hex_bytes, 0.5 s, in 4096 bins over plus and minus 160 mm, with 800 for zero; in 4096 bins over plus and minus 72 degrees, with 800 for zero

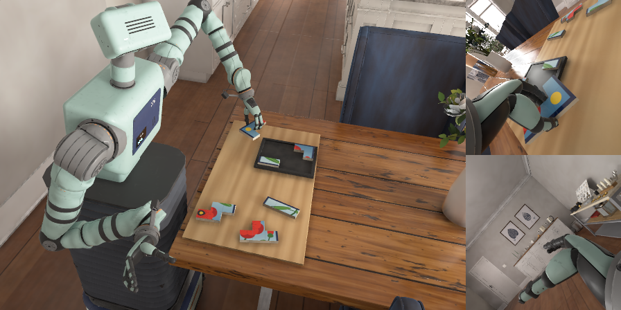R -152 750 501, 67 -13 -73, -74 -2 -68, 81, tips 13 -10 103, 18 89 104, 3 90 105. L 106 894 1289, 0 100 1, -70 -1 72, 33, tips 13 -16 104, 18 -62 105, 4 -62 105. Base. Camera 1733, 2 63 78, 100 -3 0

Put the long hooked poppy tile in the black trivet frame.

8078037F980080080000080080080080080080080080080077D6968067FC8009A4C4D800800800800800800800800800800800800
